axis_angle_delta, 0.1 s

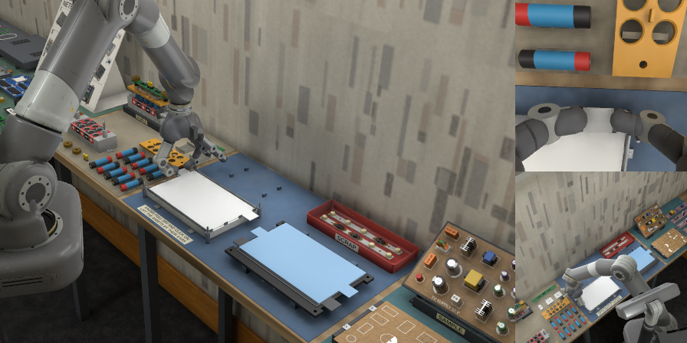R 427 413 28, 0 0 -100, 89 46 0, 20, tips 0 -25 158, 30 115 165, 0 19 160, -30 121 160. Base. Camera 222 -1080 899, 23 83 -50, 97 -25 3

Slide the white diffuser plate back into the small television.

position: 0.0 0.0 0.0; rotation: 0.13 -0.92 0.36 0.1; gripper: 0.6; thumb: 0.0 0.2 -0.1; index: 0.0 0.4 -0.3; middle: 0.0 -0.2 0.0; ring: 0.0 0.0 0.0
base: 0.0 0.0 0.0
